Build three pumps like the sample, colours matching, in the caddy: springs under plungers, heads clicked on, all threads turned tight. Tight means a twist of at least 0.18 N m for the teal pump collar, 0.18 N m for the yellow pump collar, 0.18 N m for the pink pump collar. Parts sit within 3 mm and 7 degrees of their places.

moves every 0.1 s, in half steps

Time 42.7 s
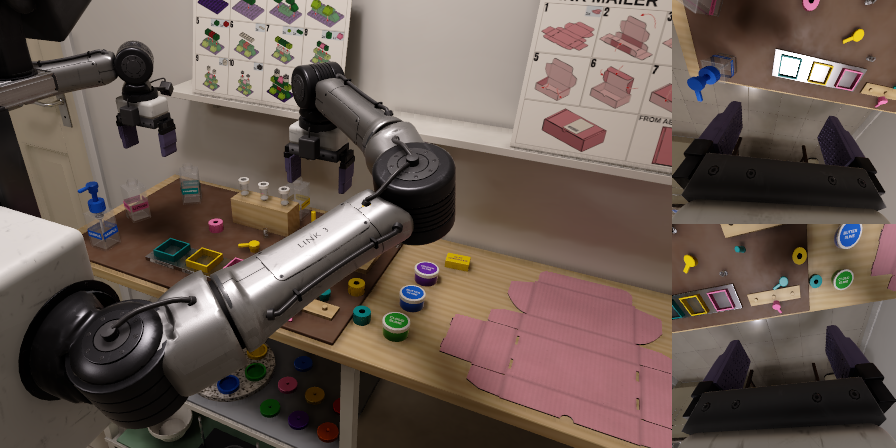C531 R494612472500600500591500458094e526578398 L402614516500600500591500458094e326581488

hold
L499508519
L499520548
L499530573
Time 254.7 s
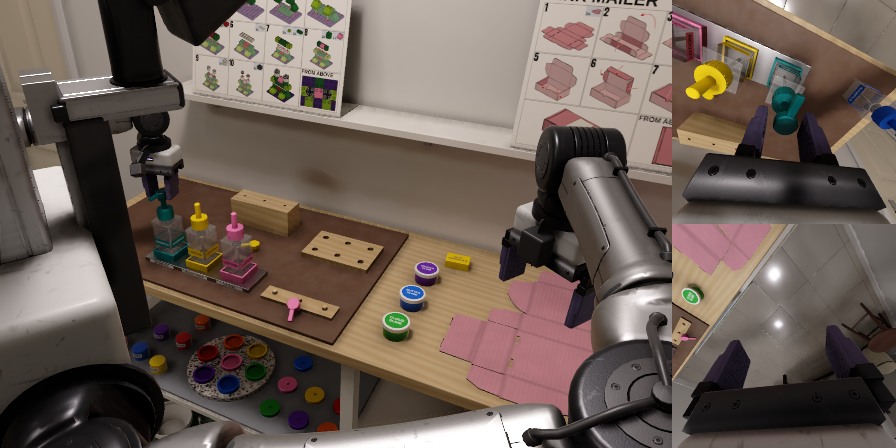C531 R566605380500600500550500413094e550572301 L405640514500600500403500525039e335591473

hold
hold
hold
L504466500500496500512
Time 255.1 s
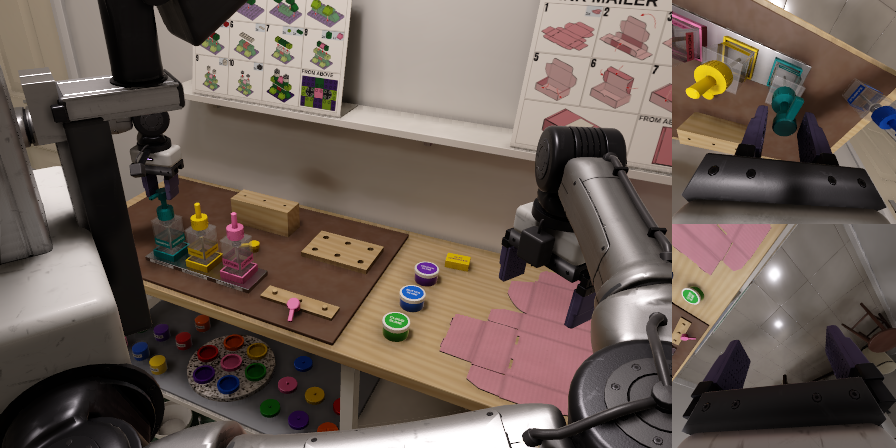C531 R566605380500600500550500413094e550572301 L405640514500600500403500525039e335591473

L510436501500490500500
L519436506500482500500
L529462507500470500500
L544496510500456500500
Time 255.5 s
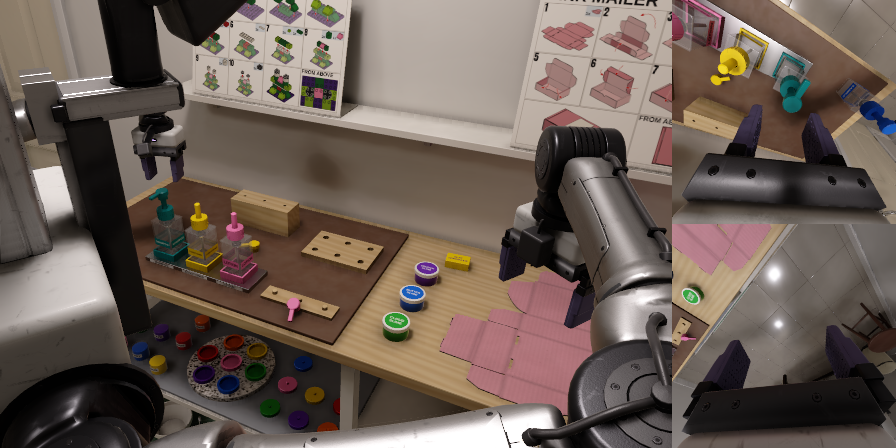C531 R566605380500600500550500413094e550572301 L408630514500600500401500515051e338591476

L558524514497442499500
L568544516497434499500
L570552516500432500500
L572558515500430500500
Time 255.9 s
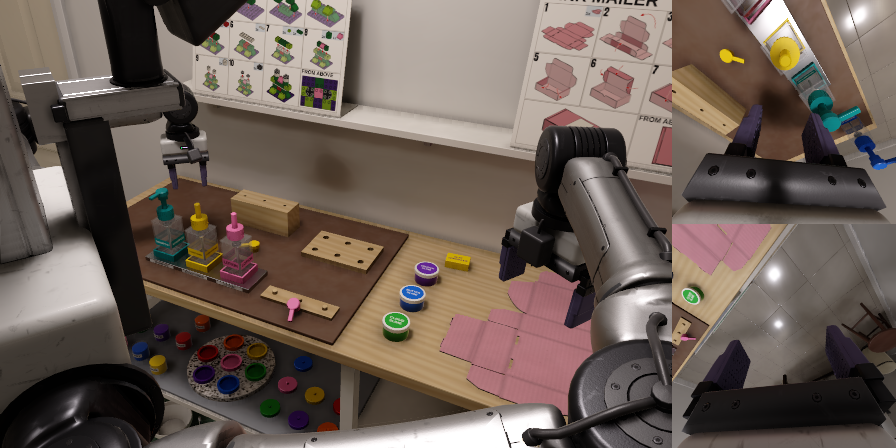C531 R566605380500600500550500413094e550572301 L420635517500600499404500473051e348593484

L572560515500430500500
L571564514500430500500
L570566512502428499500
L567566509502428499500
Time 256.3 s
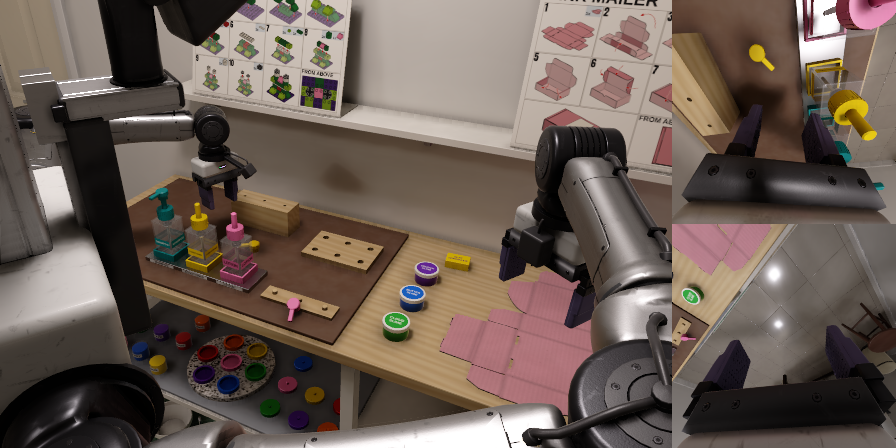C531 R566605380500600500550500413094e550572301 L435648520500600499428499430051e361597491

L566568508501430502500
L563574507501432502500
L556578506500438500500e561524519
L538570502500456500500e546514514
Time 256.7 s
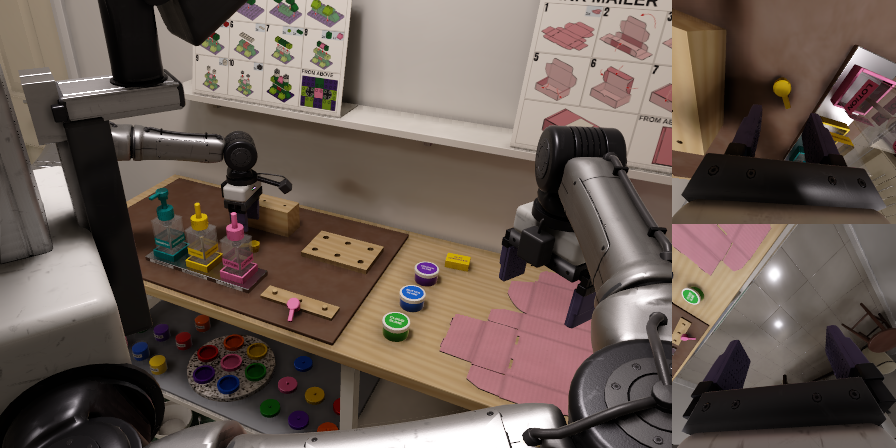C531 R566605380500600500550500413094e550572301 L450665522500600499476499403051e374602496

L519554501502476499500e529514507
L507532501
hold
L500500500500500500500
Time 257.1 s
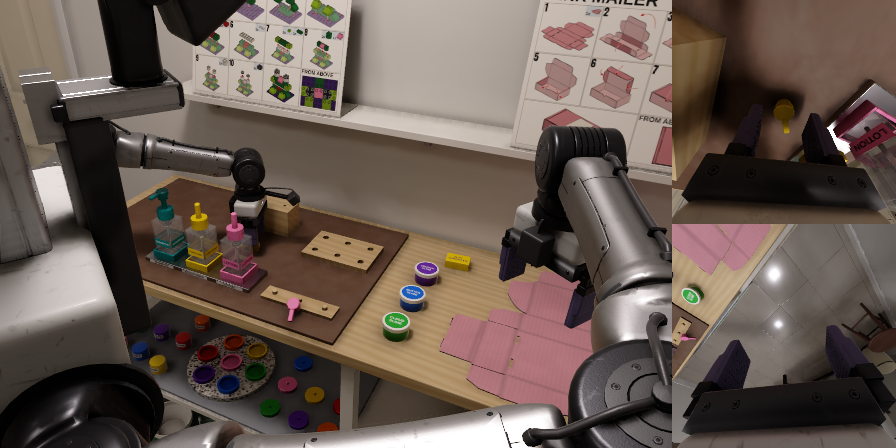C531 R566605380500600500550500413094e550572301 L453673522500600500486500401051e378604497

hold
L500504500500500500482
L500530500
L499554498
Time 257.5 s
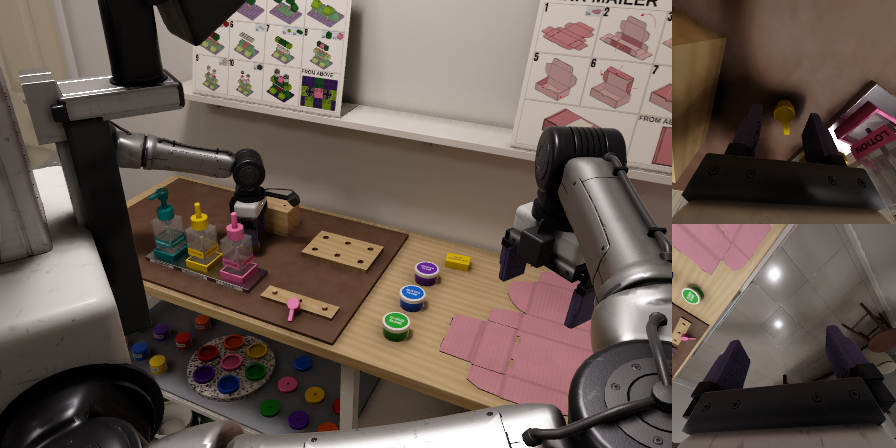C531 R566605380500600500550500413094e550572301 L453675522500600500487500401051e378605497

L501544497
L500518500
hold
L498498501500500500467
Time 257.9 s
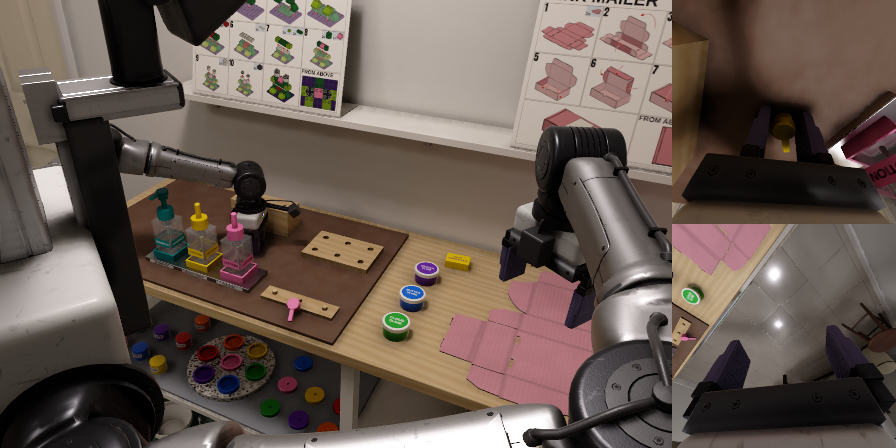C531 R566605380500600500550500413094e550572301 L453680522500600500486500401033e380607497

hold
hold
hold
hold
hold
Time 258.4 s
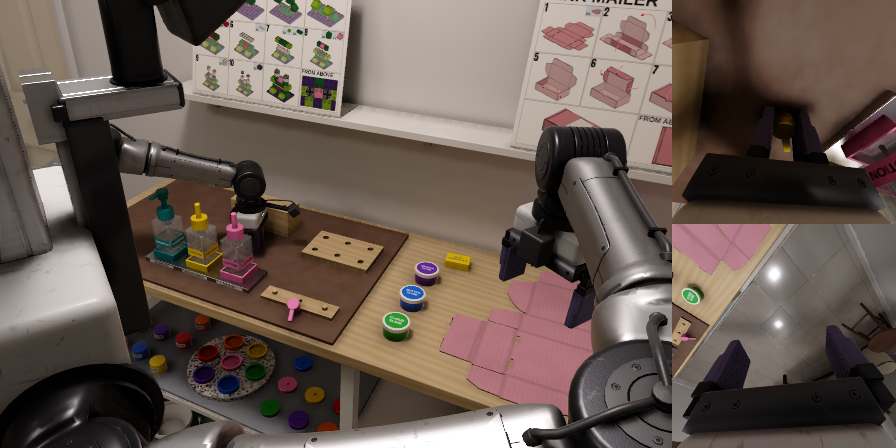C531 R566605380500600500550500413094e550572301 L452680521500600500486500401025e380607497

L499470498500498500500
L496436497500492500500
L484406491501478502500
L471392480499462503500
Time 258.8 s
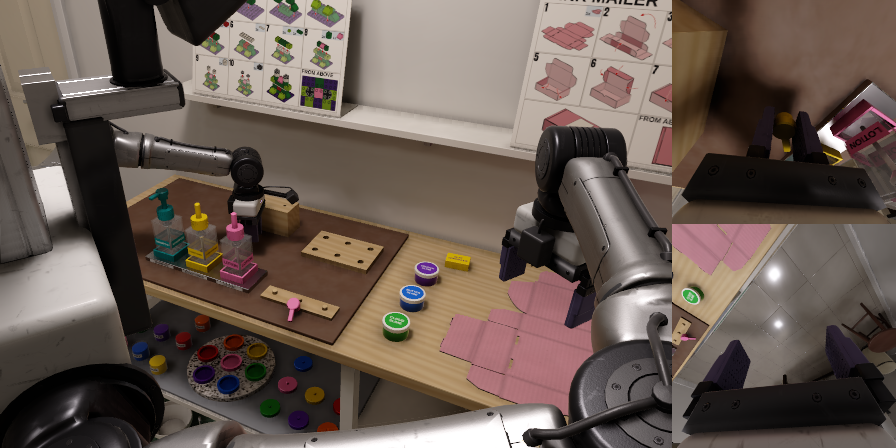C531 R566605380500600500550500413094e550572301 L452672521500600500491500400025e376603496

L458386468499446503500
L452388462498434501500
L447396456498430501500
L442406452498430501500
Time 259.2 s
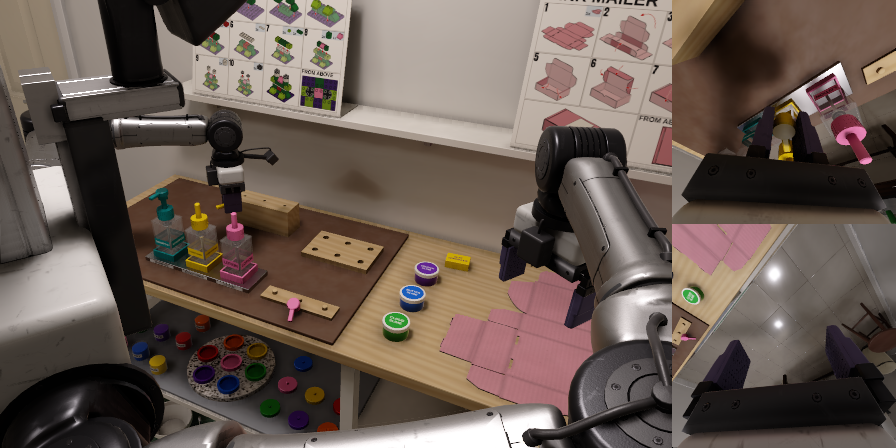C531 R566605380500600500550500413094e550572301 L442646513499600500536500407025e363597492

L435428451499434498500
L432452455499440498500
L444484464500456500500e444494469
L463506477500474500500
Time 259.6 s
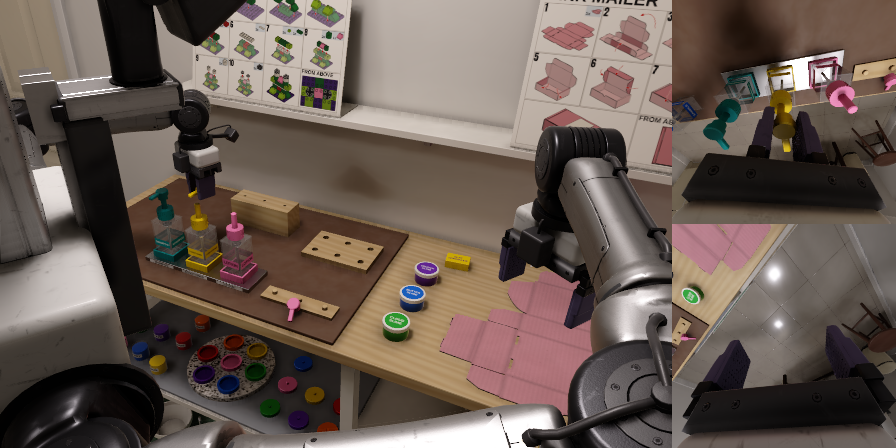C531 R566605380500600500550500413094e550572301 L428635504500600500571500429025e350593485

L484512491
L494506497500496500500
hold
hold
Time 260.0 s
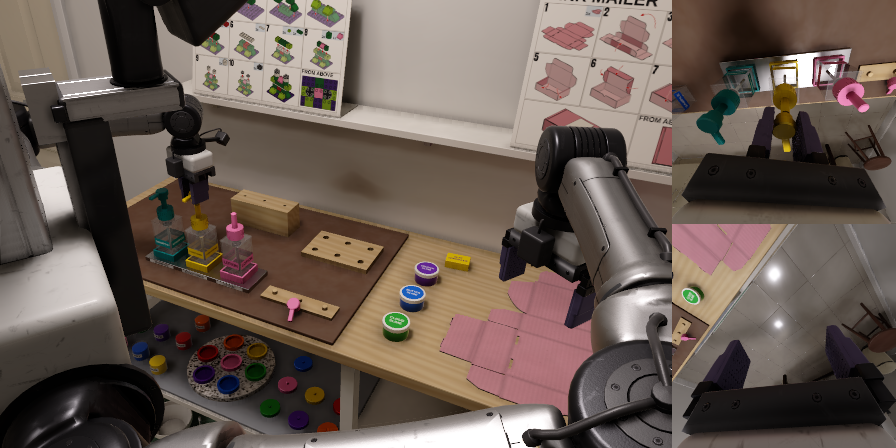C531 R566605380500600500550500413094e550572301 L426637503500600500574500433025e347593483

L502502499
L502508499500502500500
L502514499
L500516500
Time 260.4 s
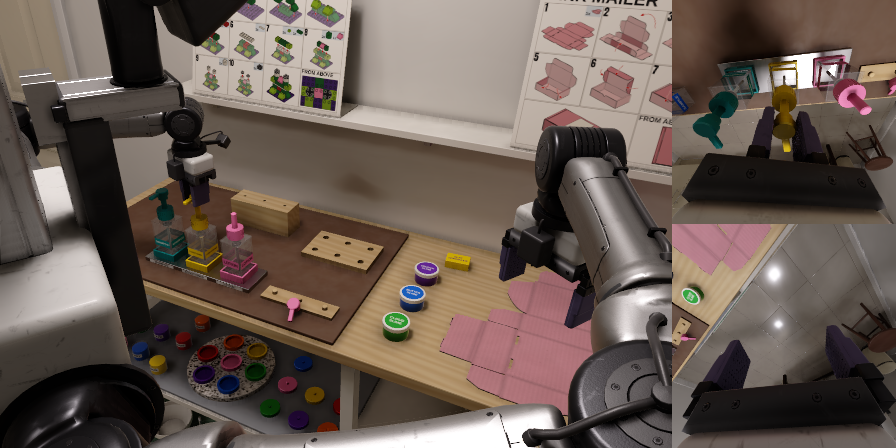C531 R566605380500600500550500413094e550572301 L426639503500600500574500432025e347593483

L500510500
hold
hold
L499508498
L499514498
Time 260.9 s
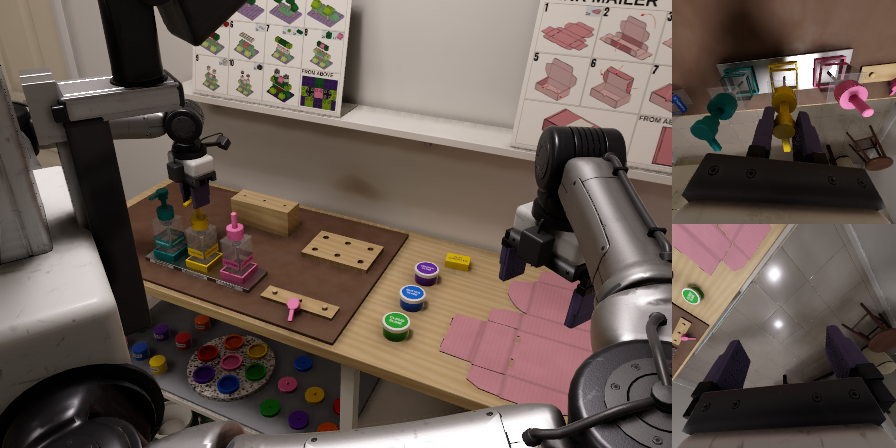C531 R566605380500600500550500413094e550572301 L426639503500600501574500432025e347593483

L499518498
L498520496
L497522495498500501500
L499526494
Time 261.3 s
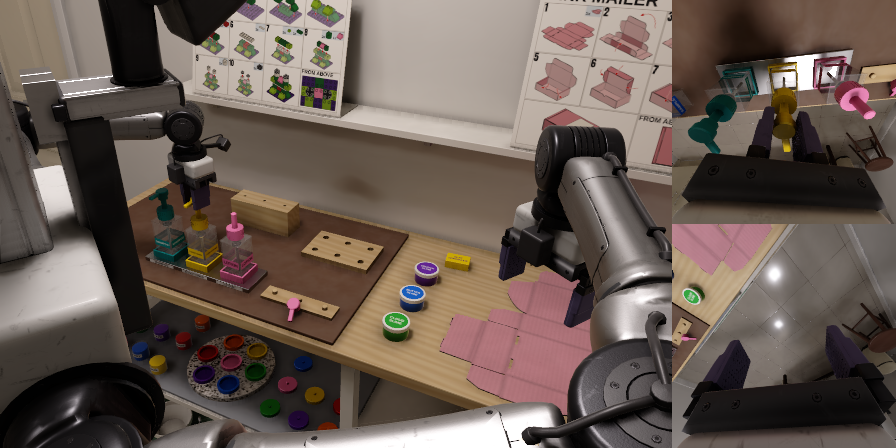C531 R566605380500600500550500413094e550572301 L427640503501600501574500432025e347593483

hold
hold
hold
L499510498
L500500500
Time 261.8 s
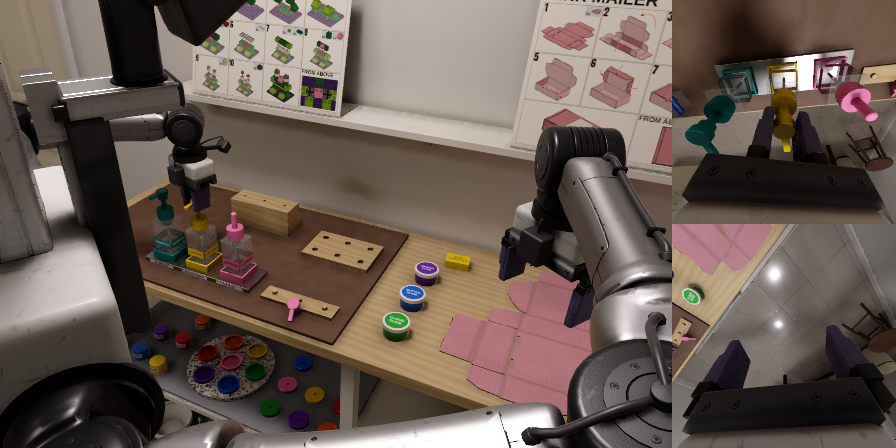C531 R566605380500600500550500413094e550572301 L427641503500600500574500432025e347593483

L500494500
L500490500
L498490501
hold
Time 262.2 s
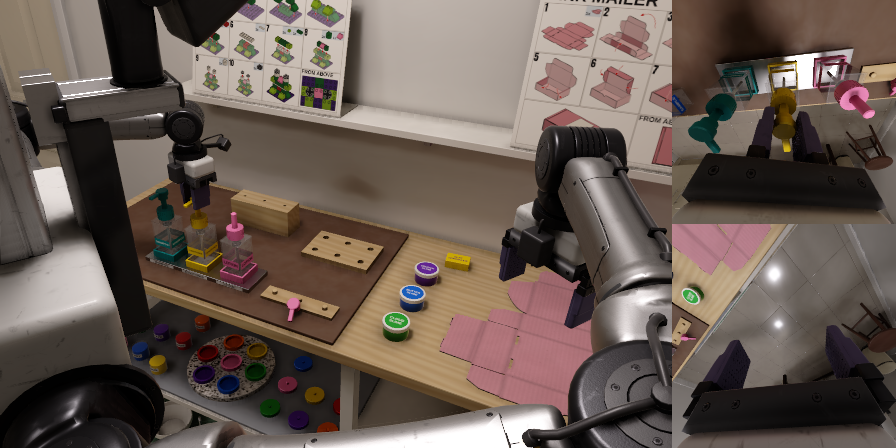C531 R566605380500600500550500413094e550572301 L426640503500600500574500432025e347593483

L500498500
hold
hold
hold
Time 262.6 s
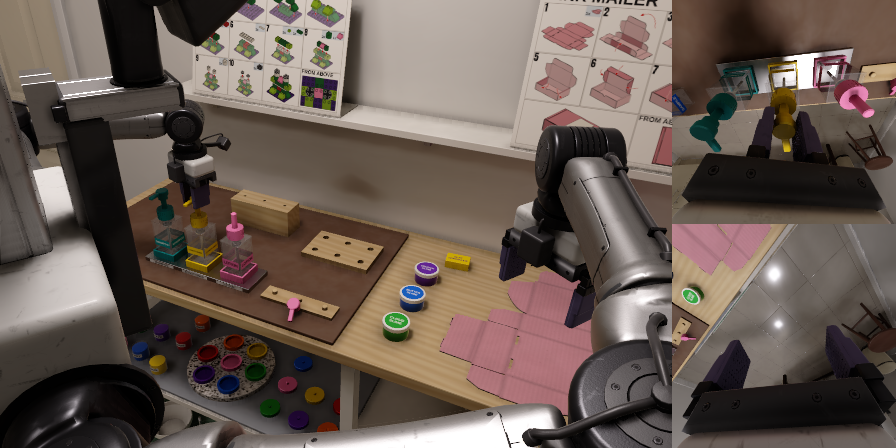C531 R566605380500600500550500413094e550572301 L426639503500600500574500432025e347593483

L501506502
L503512501500500500514
L503510501
L500504500
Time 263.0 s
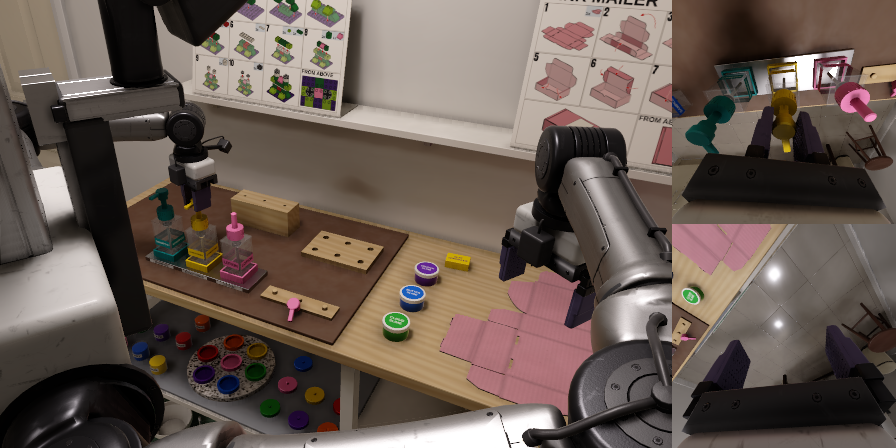C531 R566605380500600500550500413094e550572301 L427641503500600500574500432031e348593484

hold
hold
hold
hold
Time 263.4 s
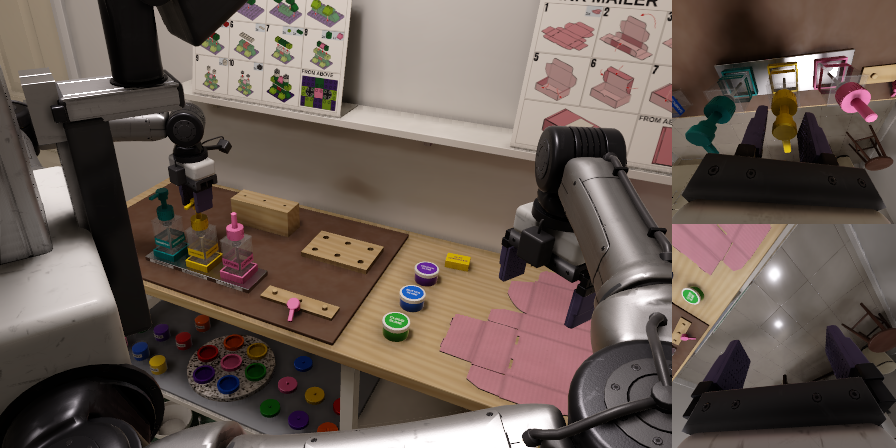C531 R566605380500600500550500413094e550572301 L427641503500600500574500432039e348593483

hold
hold
L504464498502500499512
L509432495
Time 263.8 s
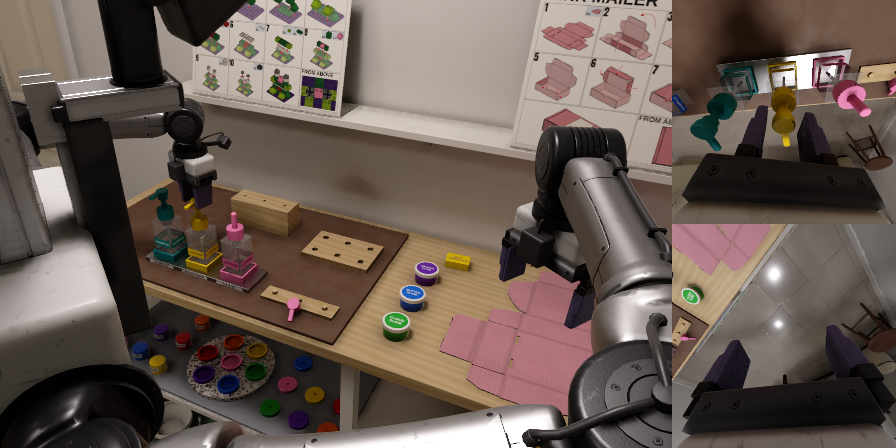C531 R566605380500600500550500413094e550572301 L427636503500600501574500432039e348593483

L520426487503498496500
L533444477506494494500
L551476463510492493500
L566504455512490489500
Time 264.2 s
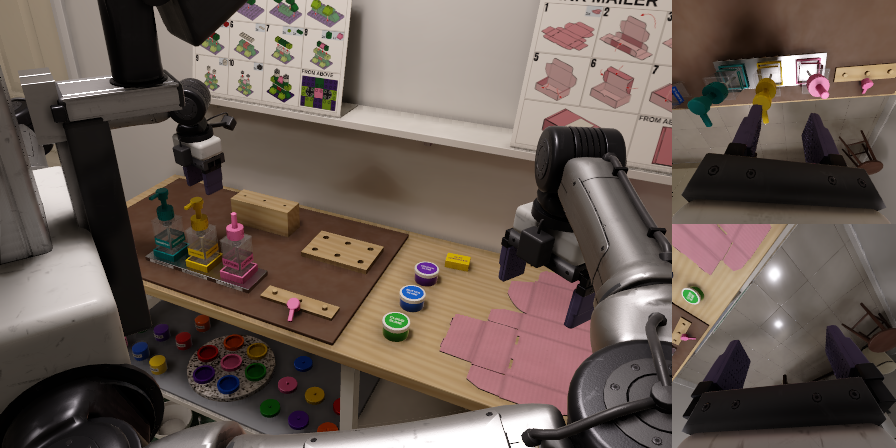C531 R566605380500600500550500413094e550572301 L435627497504600506577500436051e352593486

L581526444514488488500
L589540438516486487500
L593550436517486486500
L594554438518486488500e597522541
